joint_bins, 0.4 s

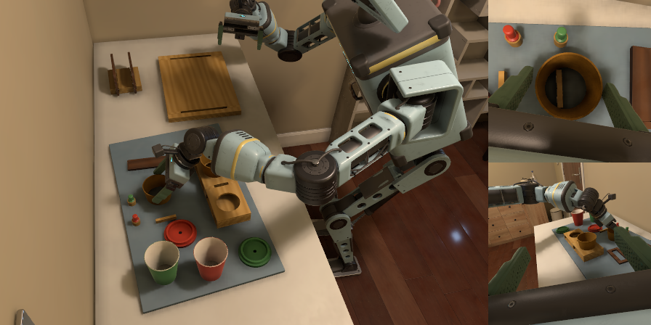R joints 57 30 -3 121 -75 70 -39, 465 -134 269, 16 98 -7, 99 -16 7, 110. L joints 111 36 -90 78 -125 57 52, 727 240 57, 60 -1 -80, -2 -100 0, 91. Torso joints 344. Base. Camera 631 1048 1006, -12 -67 -73, -99 12 5

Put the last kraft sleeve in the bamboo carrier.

128 128 128 128 128 128 128 255 128 128 128 128 127 128 129 174 128 128 128 128
